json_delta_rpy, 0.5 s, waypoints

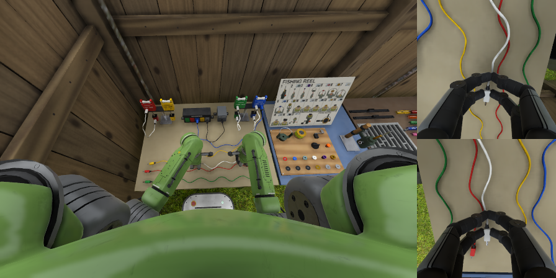R 337 -195 44, 1 1 -100, 100 8 1, 0, tips 19 -2 145, 18 6 147, -18 11 146, -18 -10 146. L 336 57 43, 1 0 -100, -100 5 -1, 0, tips 18 12 144, 18 3 143, -18 -9 145, -18 13 145. Base. Camera 94 -3 813, 45 -2 -89, -4 -100 0

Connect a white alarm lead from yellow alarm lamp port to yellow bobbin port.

{"right": {"position": {"x": 43.2, "y": 100.1, "z": 58.9}, "rotation": {"roll": 0.2, "pitch": -4.7, "yaw": 33.0}, "thumb": {"thumb_x": -0.2, "thumb_y": 36.5, "thumb_z": -30.5}, "index": {"index_x": 0.0, "index_y": -51.9, "index_z": -52.7}, "middle": {"middle_x": 0.0, "middle_y": -50.4, "middle_z": -45.9}, "ring": {"ring_x": 0.0, "ring_y": 50.5, "ring_z": -46.3}}, "left": {"position": {"x": 55.3, "y": 53.5, "z": 29.7}, "rotation": {"roll": 1.1, "pitch": -0.1, "yaw": -32.3}, "thumb": {"thumb_x": -0.1, "thumb_y": -34.4, "thumb_z": -24.6}, "index": {"index_x": 0.0, "index_y": 42.7, "index_z": -44.9}, "middle": {"middle_x": 0.0, "middle_y": 48.9, "middle_z": -44.0}, "ring": {"ring_x": 0.0, "ring_y": -51.4, "ring_z": -44.3}}, "base": {"forward": 0.2, "left": 0.0, "turn_left": 0.0}}
